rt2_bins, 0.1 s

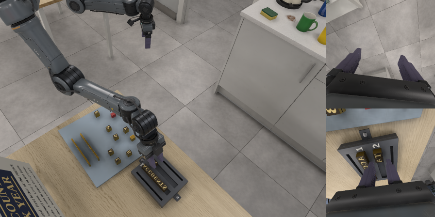R 452 -698 61, 18 -30 -94, 86 51 0, 29. L 545 18 75, 0 0 -100, 0 100 0, 94. Base. Camera 329 -1063 932, 19 56 -80, 97 -23 7

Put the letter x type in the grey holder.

0 127 140 132 128 128 126 176 128 128 128 128 128 128 0 128 128 128
